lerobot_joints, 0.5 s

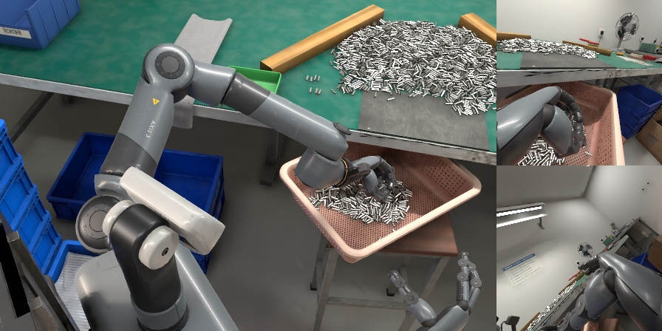R joints -10 42 -2 134 -139 8 -101, 488 -97 783, 45 89 5, 84 -44 33, 96, tips 17 -13 122, 29 106 124, 6 107 125, -18 107 121. L joints -67 147 64 103 -130 34 -38, 626 123 676, 41 -58 -70, -82 -58 0, 0, tips 17 -37 108, 24 -52 109, 6 -44 68, -13 -41 61. Torso joints 296. Camera -5 -308 1521, 35 58 -73, 85 -52 0
{"right_j1.pos": -10.0, "right_j2.pos": 41.5, "right_j3.pos": -2.0, "right_j4.pos": 133.6, "right_j5.pos": -139.1, "right_j6.pos": 8.0, "right_j7.pos": -100.5, "right_grip.pos": 100, "right_thumb_x.pos": 16.8, "right_thumb_y.pos": -12.7, "right_thumb_z.pos": 121.9, "right_index_x.pos": 29.1, "right_index_y.pos": 105.9, "right_index_z.pos": 123.5, "right_middle_x.pos": 5.6, "right_middle_y.pos": 107.0, "right_middle_z.pos": 124.6, "right_ring_x.pos": -18.0, "right_ring_y.pos": 106.8, "right_ring_z.pos": 121.1, "left_j1.pos": -66.9, "left_j2.pos": 147.3, "left_j3.pos": 63.6, "left_j4.pos": 103.5, "left_j5.pos": -129.6, "left_j6.pos": 33.7, "left_j7.pos": -37.7, "left_grip.pos": 0, "left_thumb_x.pos": 17.2, "left_thumb_y.pos": -36.8, "left_thumb_z.pos": 107.6, "left_index_x.pos": 24.4, "left_index_y.pos": -52.2, "left_index_z.pos": 109.2, "left_middle_x.pos": 5.6, "left_middle_y.pos": -44.0, "left_middle_z.pos": 68.0, "left_ring_x.pos": -13.3, "left_ring_y.pos": -41.1, "left_ring_z.pos": 60.5, "t1.pos": 296.3}

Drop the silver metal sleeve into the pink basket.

{"right_j1.pos": -9.4, "right_j2.pos": 41.1, "right_j3.pos": -1.3, "right_j4.pos": 134.0, "right_j5.pos": -138.5, "right_j6.pos": 9.4, "right_j7.pos": -100.7, "right_grip.pos": 100, "right_thumb_x.pos": 16.8, "right_thumb_y.pos": -12.7, "right_thumb_z.pos": 121.9, "right_index_x.pos": 29.1, "right_index_y.pos": 105.9, "right_index_z.pos": 123.5, "right_middle_x.pos": 5.6, "right_middle_y.pos": 107.0, "right_middle_z.pos": 124.6, "right_ring_x.pos": -18.0, "right_ring_y.pos": 106.8, "right_ring_z.pos": 121.1, "left_j1.pos": -66.2, "left_j2.pos": 146.8, "left_j3.pos": 63.8, "left_j4.pos": 103.6, "left_j5.pos": -128.0, "left_j6.pos": 33.8, "left_j7.pos": -39.2, "left_grip.pos": 0, "left_thumb_x.pos": 18.0, "left_thumb_y.pos": -38.7, "left_thumb_z.pos": 107.1, "left_index_x.pos": 24.4, "left_index_y.pos": -49.9, "left_index_z.pos": 107.8, "left_middle_x.pos": 5.6, "left_middle_y.pos": -44.0, "left_middle_z.pos": 68.1, "left_ring_x.pos": -13.5, "left_ring_y.pos": -41.2, "left_ring_z.pos": 60.0, "t1.pos": 246.5}
